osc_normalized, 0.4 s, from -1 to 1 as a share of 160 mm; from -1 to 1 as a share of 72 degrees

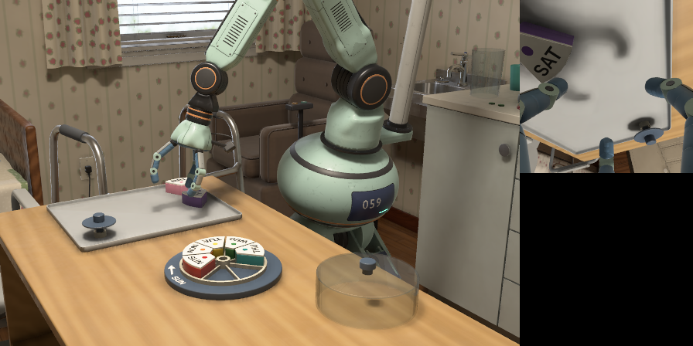R -75 -503 79, -2 -34 -94, 60 -76 26, 92, tips 0 -54 146, 46 27 147, -47 27 147. Base. Camera 1269 -1108 556, -81 50 -30, 52 85 0

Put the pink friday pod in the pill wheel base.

[-0.577, 0.232, -0.051, 0.123, 0.015, -0.022, -0.30, 0.000, 0.000, 0.000, 0.000, 0.000, 0.000, 0.000, 0.000, 0.000, 0.000, 0.000, 0.000]
